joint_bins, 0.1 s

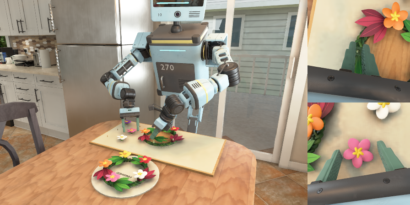R joints 63 38 -70 106 -143 60 27, 489 -108 766, 40 32 -86, 62 -78 0, 67. L joints 96 26 -101 72 -71 48 -57, 560 69 795, 0 -52 -86, -100 1 0, 12. Torso joints 444. Base. Camera 1418 502 1264, -85 -43 -29, -45 90 -1

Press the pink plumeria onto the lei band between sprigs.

127 128 128 128 127 127 128 107 127 127 128 126 128 127 127 21 128 128 128 128
